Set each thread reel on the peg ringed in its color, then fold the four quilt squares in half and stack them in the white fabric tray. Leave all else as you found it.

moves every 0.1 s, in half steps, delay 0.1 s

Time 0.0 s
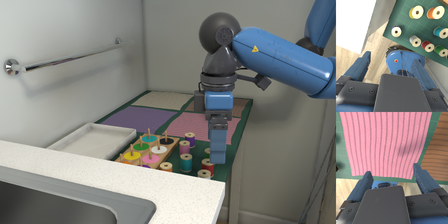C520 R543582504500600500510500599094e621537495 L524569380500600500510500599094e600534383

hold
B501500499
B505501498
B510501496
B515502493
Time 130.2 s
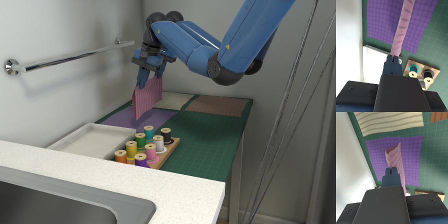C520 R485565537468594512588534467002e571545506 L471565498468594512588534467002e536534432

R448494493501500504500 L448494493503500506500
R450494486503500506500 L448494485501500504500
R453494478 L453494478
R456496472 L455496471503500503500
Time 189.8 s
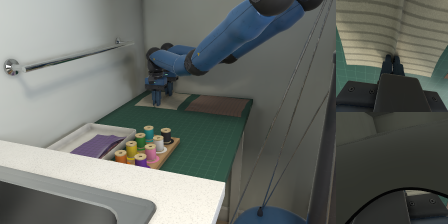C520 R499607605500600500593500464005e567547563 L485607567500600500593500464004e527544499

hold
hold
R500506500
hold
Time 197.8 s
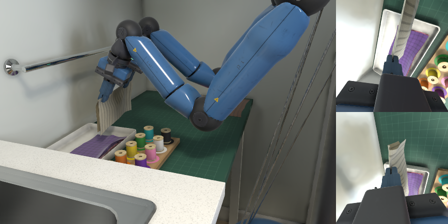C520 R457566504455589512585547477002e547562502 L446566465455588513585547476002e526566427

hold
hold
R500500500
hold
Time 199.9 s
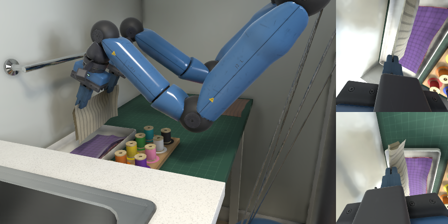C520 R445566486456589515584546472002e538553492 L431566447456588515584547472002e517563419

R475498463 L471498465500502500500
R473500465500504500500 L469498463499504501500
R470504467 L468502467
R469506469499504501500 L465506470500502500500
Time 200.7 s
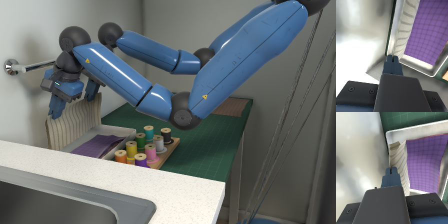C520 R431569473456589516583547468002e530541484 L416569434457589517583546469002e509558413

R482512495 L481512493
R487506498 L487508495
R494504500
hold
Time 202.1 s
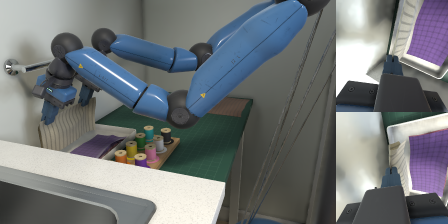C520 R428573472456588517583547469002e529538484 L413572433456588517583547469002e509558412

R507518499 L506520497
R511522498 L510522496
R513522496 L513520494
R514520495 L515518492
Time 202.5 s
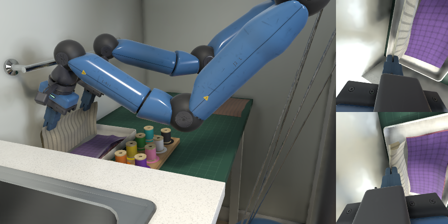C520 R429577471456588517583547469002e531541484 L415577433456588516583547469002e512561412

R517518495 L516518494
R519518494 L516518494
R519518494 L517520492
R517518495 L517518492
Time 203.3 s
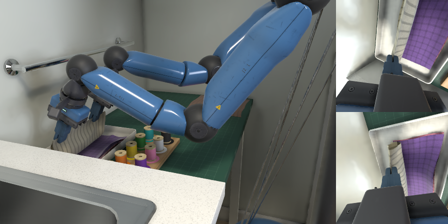C520 R437586468456588517583547469002e538550483 L422586430456588516583547469002e521567410

R517518495 L517518492499500499500
R517520495 L516518494
R517520495 L516518494
R517518495500500500500 L517518492
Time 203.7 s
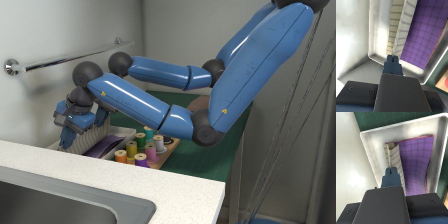C520 R440590467457589517583546469002e540553483 L426590429457589516583546468002e525570409

R519518494 L517518492499500499500
R519518494500500497500 L519520491
R519518494499500496500 L517518492499500496500
R519518494499500496500 L517518492499500496500
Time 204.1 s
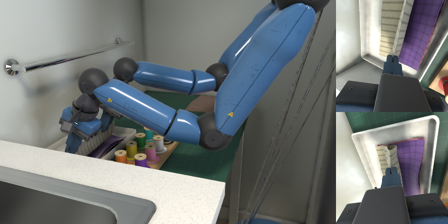C520 R444594466458589516584545469002e543556483 L430594427458589516583545468002e528572408

R519518494499500496500 L519520491499500496500
R519518494497500494500 L519518491497500494500
R522516494497500494500 L519516491496500493500
R522516494499500493500 L522516491496500493500
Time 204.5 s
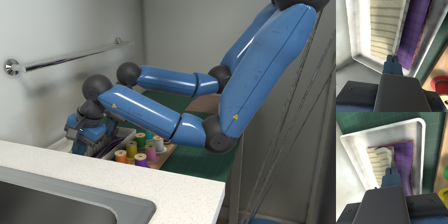C520 R449598464462591515585541468002e545558483 L434598425462591515585541467002e531573407

R520512495498500491500 L522512491496500493500
R519508494498502491500 L517508492497500494500
R514506495497502494500 L513506494497498494500
R511504498499500496500 L509504495
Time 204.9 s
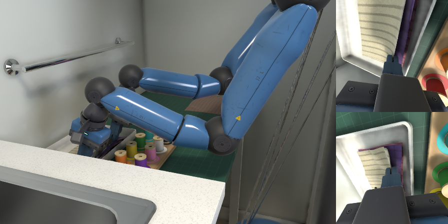C520 R453601462467593513587536467002e546558483 L438601424466593513587536467002e532574407

R506502500 L504502499499500499500
L501500499
hold
hold
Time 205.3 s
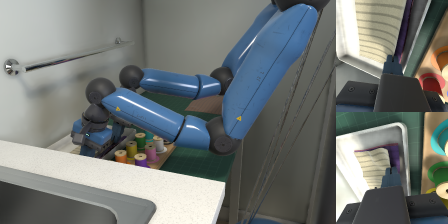C520 R454601462468594512588534467002e546558483 L439601423467594512588535467002e533574407

hold
R501498501500500500511 L499498499499500499511
hold
R500500503
hold
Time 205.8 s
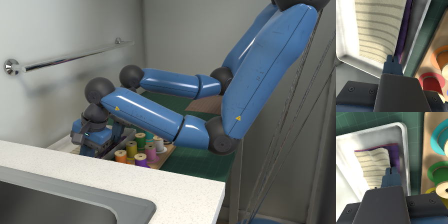C520 R454601462468594512588534467002e546559483 L439601423468594512588534467009e532574407

hold
hold
L501500501
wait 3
R501494499 L500494500
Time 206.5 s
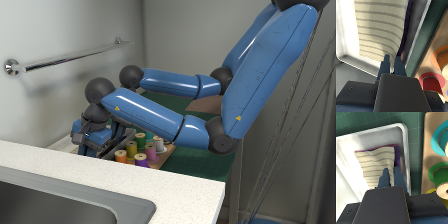C520 R454601462468594512588534467013e546558483 L439601423468594512588534467013e532574407

R501490499 L500488500
R501484499 L503482500
R501478499500500500503 L503478500500500500503
R503472500 L503472503
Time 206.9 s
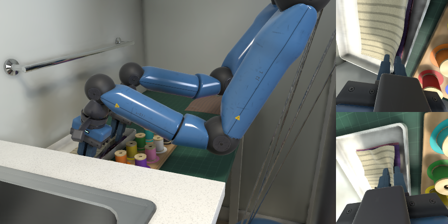C520 R454598462468594512588534467013e546558483 L439598423468594512588534467013e531573407

R503468503500500500507 L503470506500500500507
R501470510499500499500 L504472510
R501472516500500497511 L503472516499500499512
R502474520500500497500 L502474520
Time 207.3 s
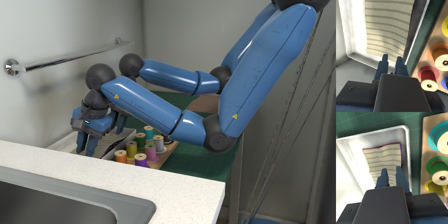C520 R454592464469594512588534467025e545557484 L440592426468594512588534467025e529572409

R502476523497500497504 L502476523500500497504
R502480520497500497500 L502480520500500497500
R502482517 L502484517500500497500
R501486513 L501486513
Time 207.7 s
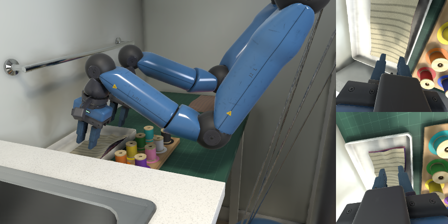C520 R455587468470595511589532467029e544557486 L440587430470595511589532467029e527570411

R501492507 L502490509499500499500
R501496504501500499500
L500498500
hold
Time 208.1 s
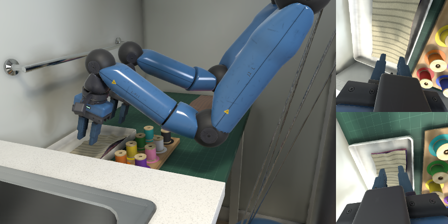C520 R455586470471595511589531467029e544557486 L440586431470595511589531466029e526570411

hold
L500500500
hold
R500502500e501492501 L500500500e504492499
Re504484502 Le509484498
Re507480502 Le511480498
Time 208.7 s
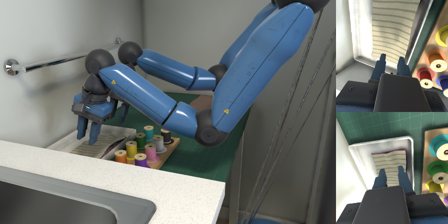C520 R455586470471595512589531467029e544555486 L440586431471595511589531466029e526568411

R501500499e508478503 L503502500e514478498
Re508472503 Le514472498
Re508470503 Le516470497
Re508468503 Le514468498
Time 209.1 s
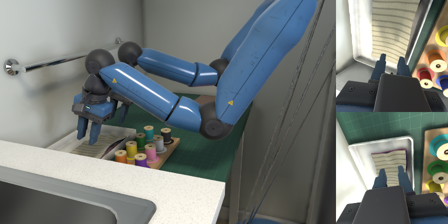C520 R455586469471595512589531467029e546549487 L440586431471595511589531466029e529562411

Re508468503 Le513468496
Re506468503 Le511468498
Re506470503 Le511470498
R500498500e504472502 Le509474498
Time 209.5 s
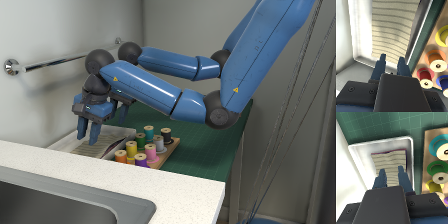C520 R455586469471595512589531467029e547542487 L440586431471595511589531466029e532555410

Re504478502 L500498500e507478499
Re501484501 L500498500e504484499
R501498501 Le503490500
hold
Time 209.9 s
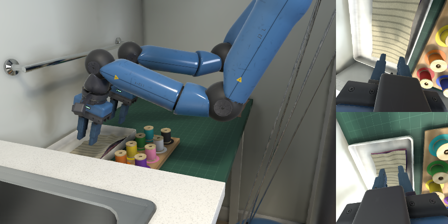C520 R455586469471595512589531467029e548538487 L440586431471595511589531466029e533551410

R500498500
hold
hold
hold
B499497495
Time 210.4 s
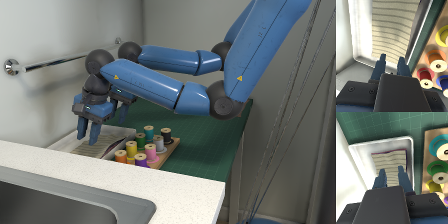C520 R455586470471595512589531467029e548538487 L440586431471595511589531466029e533551410

B496490480
B491481463
B487475450
B486471443
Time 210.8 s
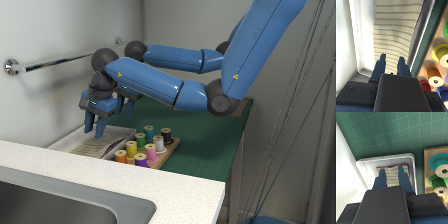C520 R463586490473595515585531458029e557538499 L444587453472595514585531458029e535551423

B486471443
B488475451
R497500494500500500500 B492483465
B497493483
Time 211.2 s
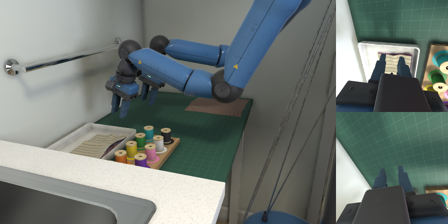C520 R480586520474595518578531446029e574538514 L457585487474595517578531445029e541551442

hold
hold
hold
hold
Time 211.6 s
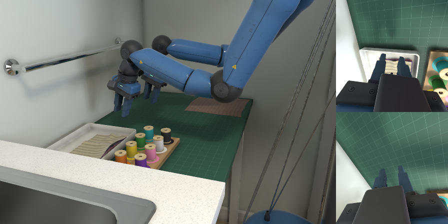C520 R480586520475595518578531445029e574538514 L456586486474595518577531445029e541551443

hold
R511498506500500500503 L511498506
R517500509 L518500508499498499503
R525502515499498499500 L529502514
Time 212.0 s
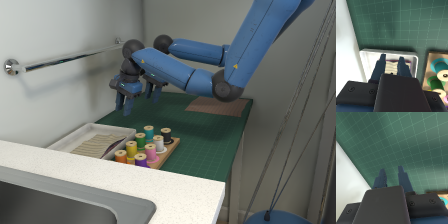C520 R482586522475595518578531445029e576539515 L459586488474595517578531445029e542552443

R536502524497496497504 L540502523499498499505
R546502533497496497500 L551502529499496499500
R553502538499496499500 L558502534497496497500
R556504538497496497500 L562502536499496496500
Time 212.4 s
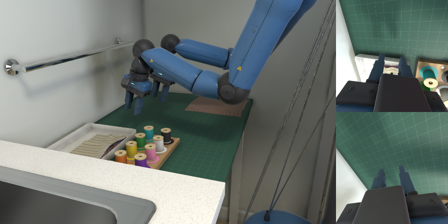C520 R492586529476596516580529447033e584545518 L469587494475596515580529447034e548554444

R555504537499496496504 L561504534499496496503
R553504538499496496500 L559502533497496497500
R553504538499496496500 L561502534497496497500
R553504538497496497500 L561504534499496496500
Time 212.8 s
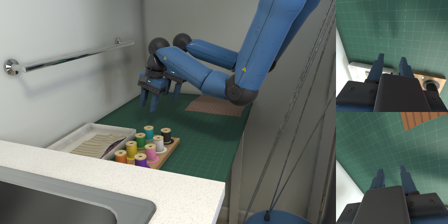C520 R504587537478597514582526450037e594550521 L483587502477596513582526449037e554555445

R555502537497496497503 L559502536499496496504
R555502537499496496500 L561502534499496496500
R553504538499496496500 L561504534499496496500
R553504538497496497500 L559504533497496497500
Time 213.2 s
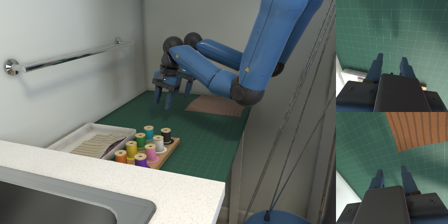C520 R516588545480597511585523452040e603554523 L496588510479597511584523452041e558556446

R555504537497496497504 L559502533497496497503
R555502537 L561502534499496496500
R555502537499498496500 L561502534499496496500
R555504537499496496500 L561502534
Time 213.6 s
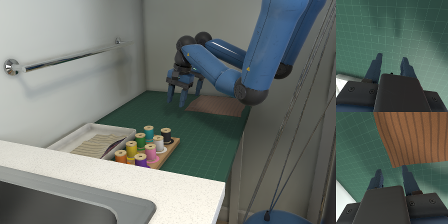C520 R528589554481598509586521454044e611556525 L509589517481598509586521454044e561556448

R553504538497496497503 L558502534497496497504
R553502538497496497500 L559504533499496496500
R555504537499496496500 L561504534499496496500
R555506537499494496500 L561506534497496494500
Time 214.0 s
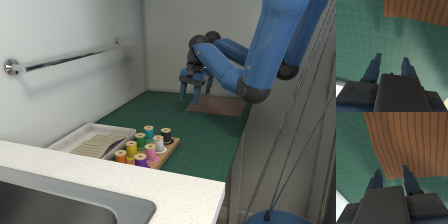C520 R540590562483598507588518456047e618558525 L523590525483598507588518457048e564555451

R553508538497494494500 L559506536497496494500
R553514538496496493500 L558514534497496494500
R552520537496498490503 L556520535498496491503
R552528537498498489500 L553528535496496487500
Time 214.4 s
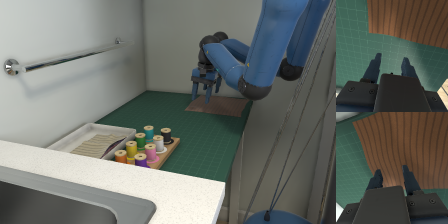C520 R552593571488599503590512459047e622558525 L536593533488599504590513459048e566554456

R548532535496498487500 L549532534495498486500
R542532532496498487500 L544530531496498487500
R535526527498498489500 L537526526498498489503
R527520518498498491500 L527520518498498491500
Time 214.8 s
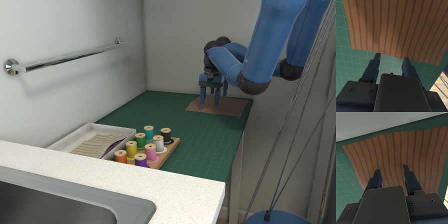C520 R561600578497600501592503461050e622558526 L545600540497600500592503461051e566552462

R518512511497498494500 L518512511
R510506505 L510506505500500497500
R501500501501500499500
hold
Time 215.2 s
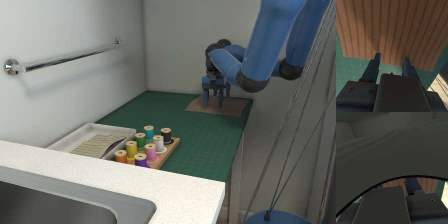C520 R564601579500600500592500461050e622558527 L548602541500600500592500461051e566551464

hold
hold
hold
R501510501 L500508503
R503518503 L498518504
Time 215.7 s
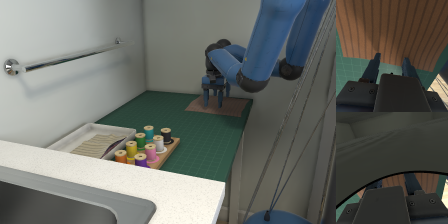C520 R564602579500600500592500461050e622558527 L548602541500600500592500461051e566551464

R503520503 L500520506
R501520504 L501518504
L501510501
hold
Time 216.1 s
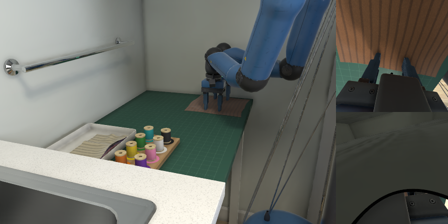C520 R564606580500600500592500461050e623558527 L548606542500600500592500461051e566551464

L500500500
hold
R500500500
R500502500 L500502500
L500504500
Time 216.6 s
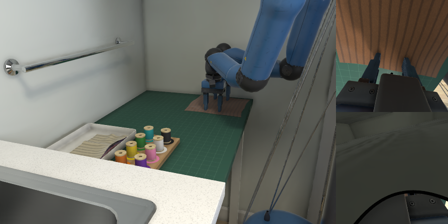C520 R564606580500600500592500461050e623558527 L548606542500600500592500461051e566551464

R500502500 L500506500
R500502500 L500506500
R500502500 L501506499500500500497
R500502500 L501506499500500500496
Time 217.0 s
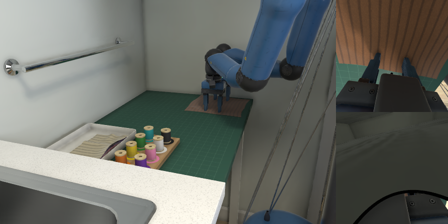C520 R564607580500600500592500461050e623558527 L548607542500600500592500461051e566550465

R500502500 L500506500500500500509
R500504500
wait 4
L501506499500498500490
hold
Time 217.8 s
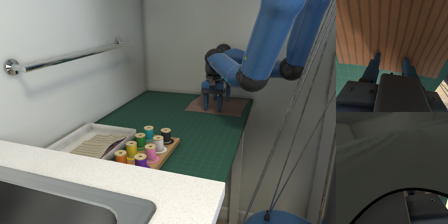C520 R564607580500600500592500461050e623558527 L548607542500600500592500461050e566550465

L500506500500500500500
hold
L500506500500500500505
L499506499500500500509
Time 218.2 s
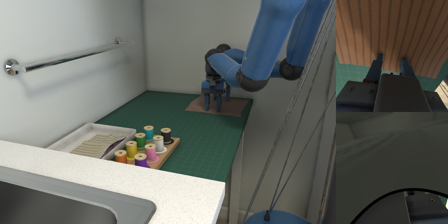C520 R564607580500600500592500461050e623558527 L548607542500600500592500461041e566550465

hold
R500504500500500500495
L501506499500500500495
hold
